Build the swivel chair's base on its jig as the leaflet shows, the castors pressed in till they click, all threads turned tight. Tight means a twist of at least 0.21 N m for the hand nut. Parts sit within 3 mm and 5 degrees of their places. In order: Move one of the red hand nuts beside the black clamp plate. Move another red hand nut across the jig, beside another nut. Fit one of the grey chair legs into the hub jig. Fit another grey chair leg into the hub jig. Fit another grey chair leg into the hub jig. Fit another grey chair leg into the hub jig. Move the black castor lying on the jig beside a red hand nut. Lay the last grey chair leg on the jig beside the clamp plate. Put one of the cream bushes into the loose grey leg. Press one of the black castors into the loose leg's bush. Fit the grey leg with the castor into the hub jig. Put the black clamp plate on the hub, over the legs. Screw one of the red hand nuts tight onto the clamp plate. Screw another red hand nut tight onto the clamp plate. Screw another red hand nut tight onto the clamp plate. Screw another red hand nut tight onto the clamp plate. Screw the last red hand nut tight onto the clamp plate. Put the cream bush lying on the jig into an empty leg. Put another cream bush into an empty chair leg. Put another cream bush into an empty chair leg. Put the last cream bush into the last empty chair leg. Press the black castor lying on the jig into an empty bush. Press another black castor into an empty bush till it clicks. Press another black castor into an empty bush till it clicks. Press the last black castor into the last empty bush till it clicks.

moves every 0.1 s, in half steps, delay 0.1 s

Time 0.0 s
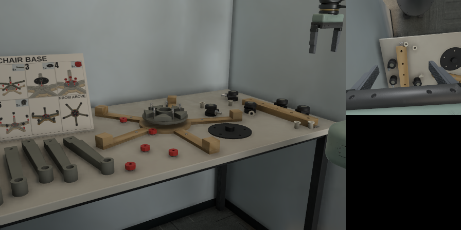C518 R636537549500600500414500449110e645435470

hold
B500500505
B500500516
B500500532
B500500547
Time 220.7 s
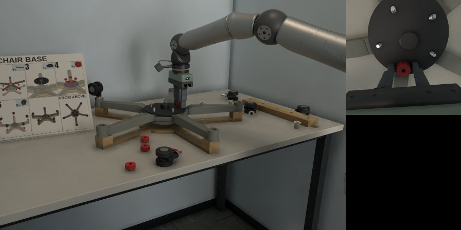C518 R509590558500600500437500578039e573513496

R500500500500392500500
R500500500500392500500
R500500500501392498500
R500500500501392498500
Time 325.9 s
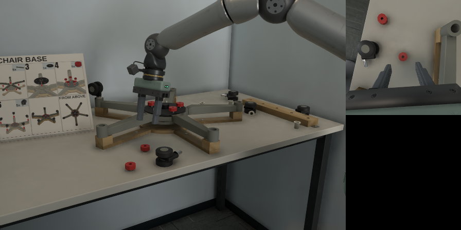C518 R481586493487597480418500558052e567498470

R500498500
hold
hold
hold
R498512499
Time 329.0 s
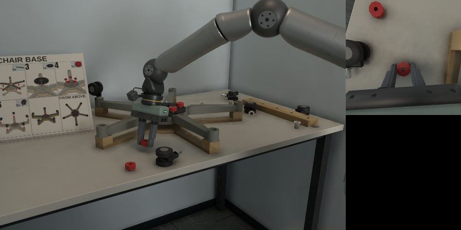C518 R480601493486597481414497550029e564504472

R508432545516428512500
R509432553519418514500
R511440555519412514500
R512456556521412513500
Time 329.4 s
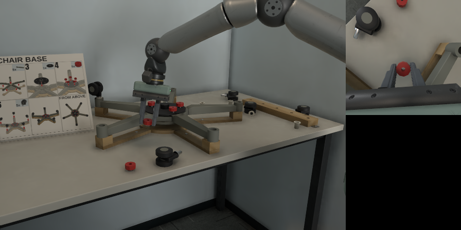C518 R482586503486598486401485495029e570498478

R511470555520412510500
R512486553520412510500
R511498555520412507500
R511500555522412506500
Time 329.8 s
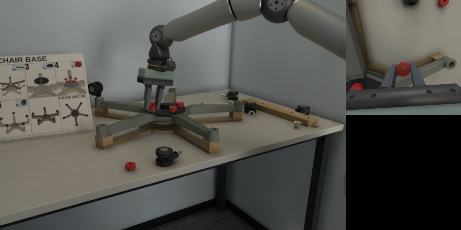C518 R485580515485599492429484432029e573499484

R511502555522410506500
R512500553522412506500
R512500553520412504500
R511500555520410502500
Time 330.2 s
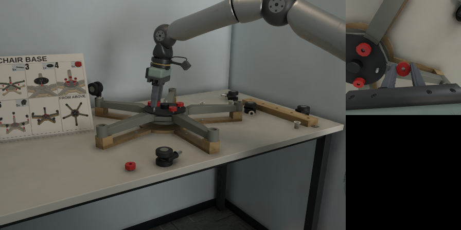C518 R487581527485599498489496401029e576501491

R512500556521410500500
R511500555523412499500
R511498555523412499500
R511500555521412497500
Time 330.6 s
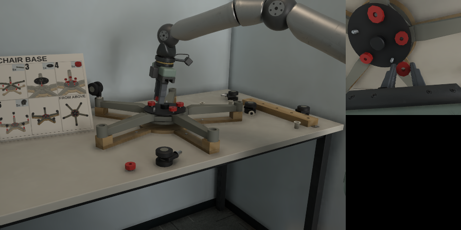C518 R490580540485599504555511417029e578505497

R511502555521412494500
R511500555522410493500
R511500555522410493500
R512498556522412493500
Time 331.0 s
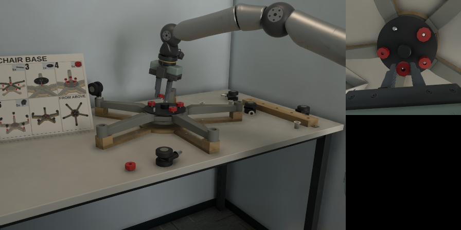C518 R492580552485598509595517474029e579510502

R512502553522412490500
R512502553521414489500
R510504552521418489500
R508512542516432490500
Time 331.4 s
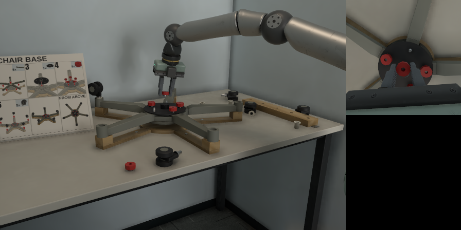C518 R495581564485598515591508540029e580517506

R506520529512452492500
R503524518508474497500
R500520506504490498500
R500512500
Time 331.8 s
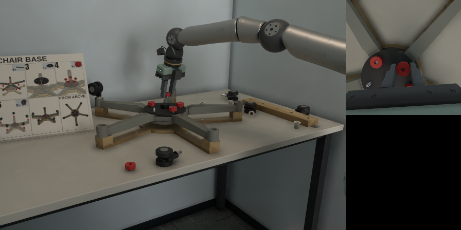C518 R496585570484597518574500567029e580521508

hold
hold
hold
R500502500
R500504500
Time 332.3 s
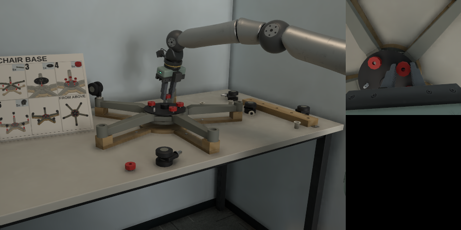C518 R496586569484597518574500567029e580521508

R498508499
R498510499
R500512500500498500500
R502512501
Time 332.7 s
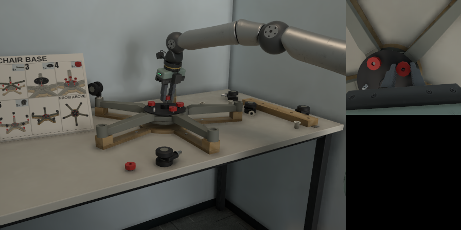C518 R496588569484597518574500567029e579522508

R500512500
R500510500
hold
hold
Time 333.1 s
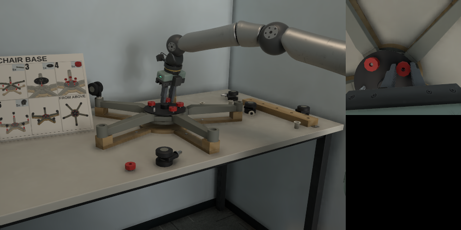C518 R496590570484597518574500568029e580522508

R500504500492544509500
R500504500485586517500
R500502500483600520500
R500502500483600520500
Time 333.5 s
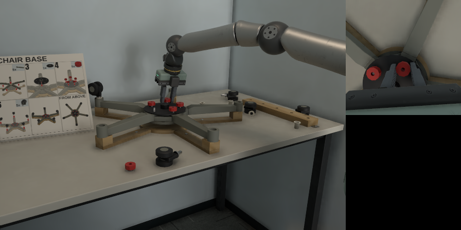C518 R496590569484597519594509532030e579522508

R500500500483600520500
R500500500481602521500
R500500500481604521500
R501502498483602520500
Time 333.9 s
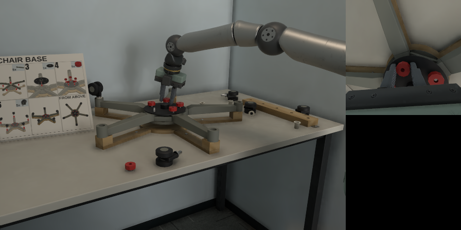C518 R496590570484597518582523447031e577523506

R503502500484600518500
R503502500484600518500
R501502498483602520500
R501502498483602520500e503496500
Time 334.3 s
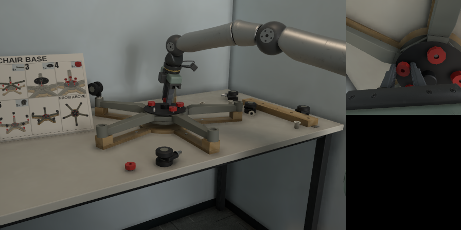C518 R496590570484597518517521404030e577521505

R501502498481600518500
R503502497481600518500
R500500497484600518500
R500500497484600518500
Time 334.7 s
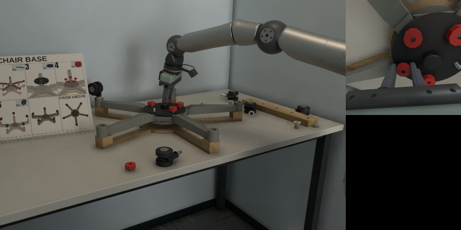C518 R496590570484597518442506418029e576521504

R498498499484600518500
R500500497481600518500
R500500497481600521500
R498500499481600521500
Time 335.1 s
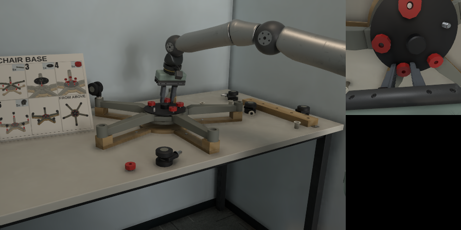C518 R496590570485597519402489482029e575521502

R500498500481602521500
R500500500483600522500
R501500498484600521500
R501502498483602520500
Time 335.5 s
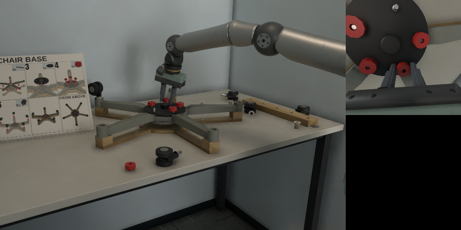C518 R496590570484597518415478548030e574522502

R501502498483602520500
R501502498484600518500
R501502498484600518500
R500502497483600520500
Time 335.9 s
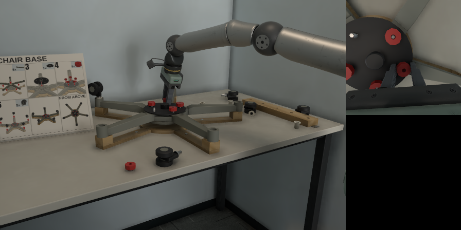C518 R496590570484597518487480597030e573522500

R500502497483600520500
R500502497483594517500
R500502497489558509500
hold
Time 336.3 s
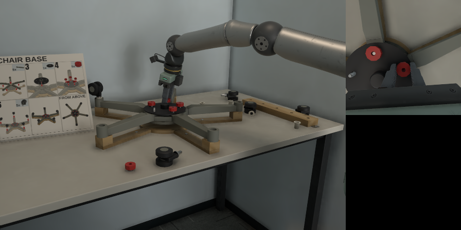C518 R496590570484597518549492587029e572522499

hold
hold
R500502497500500500511
hold
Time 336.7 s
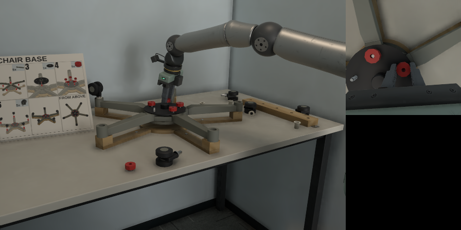C518 R496590570484597518550492586039e572522499

hold
hold
R500500500504476495500
R500500500511434488500
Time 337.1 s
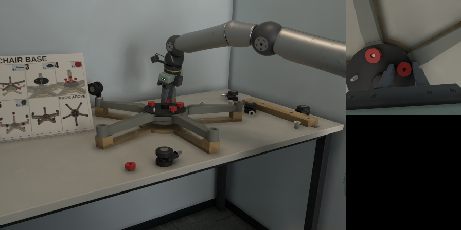C518 R496590569484597518544491589039e572522498

R502498501515406483500
R502500501516400482500
R502502501517398480500
R502502501517398480500
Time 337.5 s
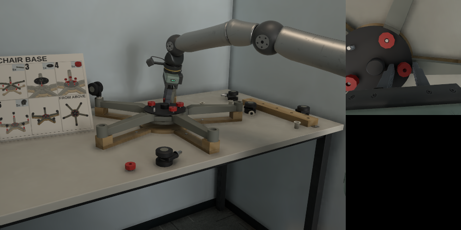C518 R496590569484597518479479596039e572521500

R503504503517398480500
R502504501516398482500
R502502501516398482500
R503504503517398480500
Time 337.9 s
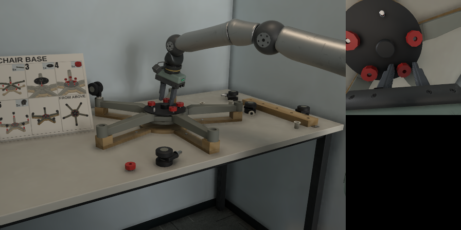C518 R496590569484597517411478540039e574521501

R500504503519398482500
R499502502519398482500
R500502503516398482500
R499500502516398482500
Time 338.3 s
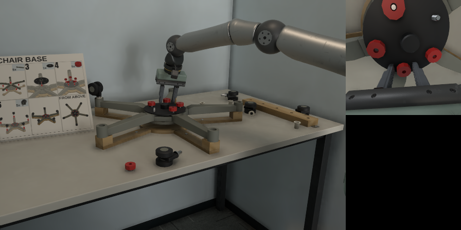C518 R496590569484597518405490472039e575521502

R500498500517400483500
R498498499519398482500
R500500500517398480500
R500500500516398482500
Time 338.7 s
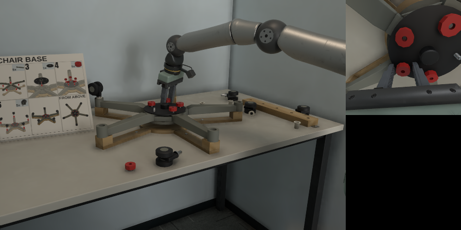C518 R496590569484597518461511408039e576521504

R500500500516398482500
R500500500517398480500
R500502500517398480500
R502504501517400480500
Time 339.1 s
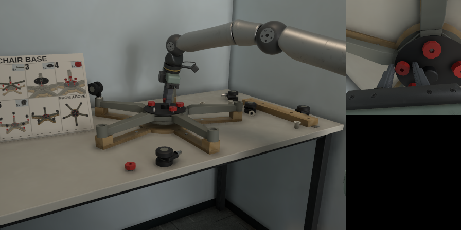C518 R496590569484597518530522407039e577522505

R502504501519400482500
R502504501516398482500
R502504504516398482500
R500504503519398482500
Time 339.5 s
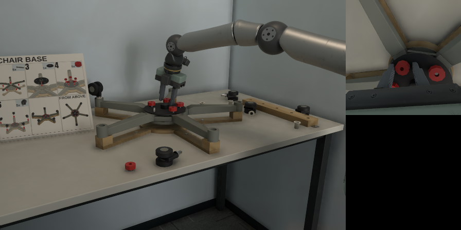C518 R496590569484597517592521468039e578522506

R502504504519398482500
R500502503519398482500
R499500502512422486461
R497500500505462494500
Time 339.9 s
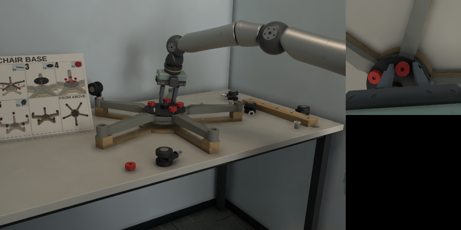C518 R496590569484597517592508538029e579523507

hold
hold
R500500500499508502500
R500500500492544509500e506498505
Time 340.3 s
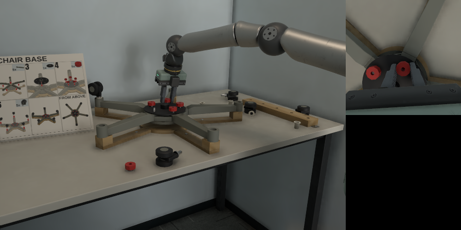C518 R496590569485597518591507540028e579523507

R500500500485584517500
R499500502483600520500
R500500500484602521500
R500500500484604521500
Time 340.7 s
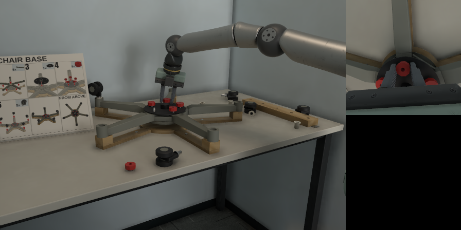C518 R496590570485597518594520472030e578523507

R500500500481604521500
R501502498483604520500
R501502498483604520500
R501502498483602520500
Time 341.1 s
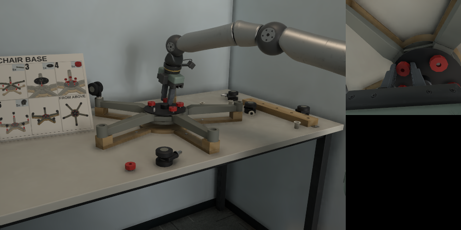C518 R496590570484597518542523412030e577522506

R501502498483602520500
R501502498481604518500
R501502498481604518500
R501502498481602518500
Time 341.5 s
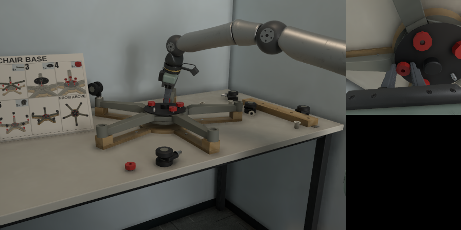C518 R496590570484597518464511407029e576521504

R500500497483602520500
R500500497484602518500
R500498497484602518500
R500498497481602521500
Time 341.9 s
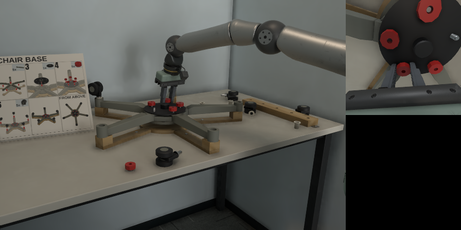C518 R496590570485597519409494460029e575521502

R500498497480602523500
R500498500480602523500
R500500500483602522500
R501500498484602521500
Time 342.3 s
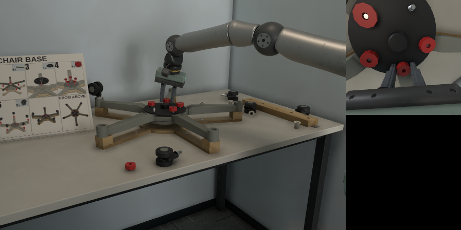C518 R496590570485597518410479537030e574522502

R500502497483602520500
R500502497483602520500
R500502497483602520500
R500502497483602520500
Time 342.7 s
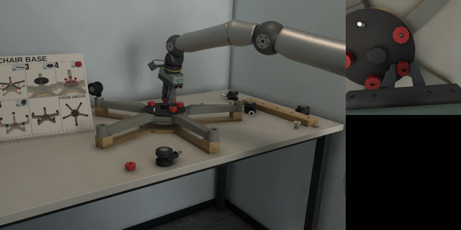C518 R496590570484597518466478591030e573521500

R500502497483602520500
R500502497483602520500
R500500497483594517500
R498500499489558509500
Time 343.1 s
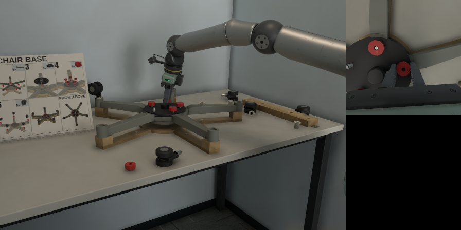C518 R496590570484597518542490590029e572521499

R498500499497520503500
hold
hold
R498500499500500500511
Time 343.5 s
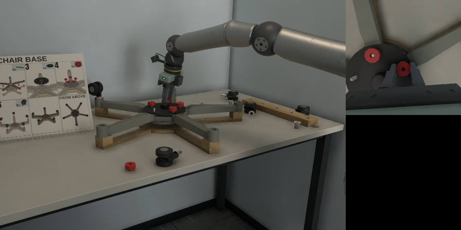C518 R496590570484597518550492586028e571522498

hold
hold
hold
R502500501501492498500
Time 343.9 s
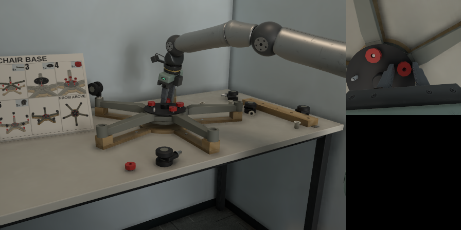C518 R496590569484597518550492586039e571522498

R500500500507454492500
R500500500513414485500
R500500500519398482500
R502500501519396482500
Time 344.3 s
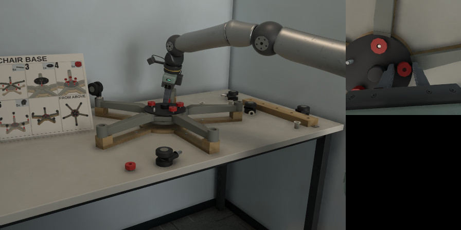C518 R496590569484597518497481598039e572521499

R502502501517394480500
R503504503517394480500
R502504501517394480500
R503504503519394479500
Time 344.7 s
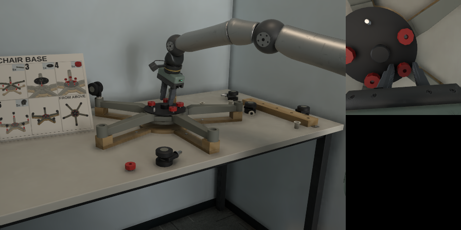C518 R496590569483597517425476561039e573521501

R502504504519396479500
R502504504517394480500
R500502503517394480500
R502502501519394482500
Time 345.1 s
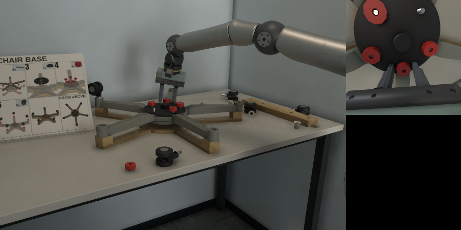C518 R496590570484597517401485494039e574521502

R500500500519394482500
R500498500517394480500
R498498499517396480500
R498500499517396480500
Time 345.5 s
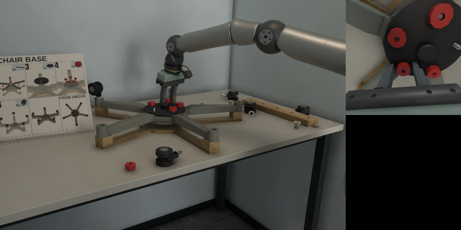C518 R496590570484597518444506417039e576521503

R500500500517394480500e509504514
R500502500517394480500
R502502501517394480500
R500502500517396480500
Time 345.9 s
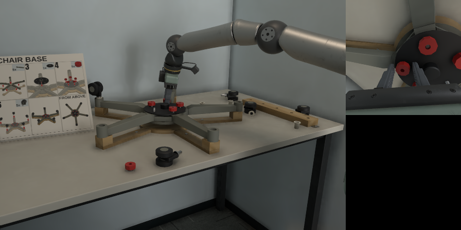C518 R496590569484597518524521405039e577521506

R502504501517396480500
R502504501517394480500
R500504503517394480500
R502504504517402483461
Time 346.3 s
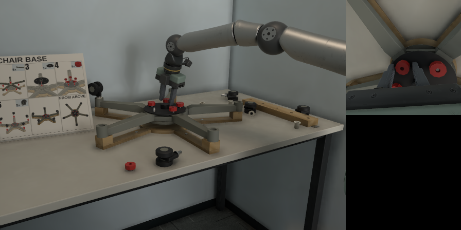C518 R496590569484597517587522456039e578523507

R502504504511440491500
R500502503504478495500
hold
R502502501499508502500
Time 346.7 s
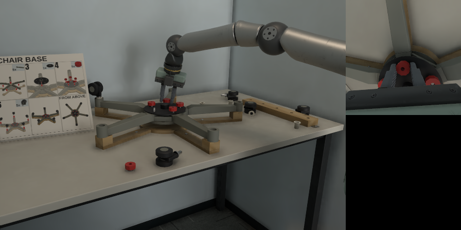C518 R496590569484597517597519483029e578523507

R502502501492548509500
R502502501487588515500
R502502501484604518500
R502502501483608520500
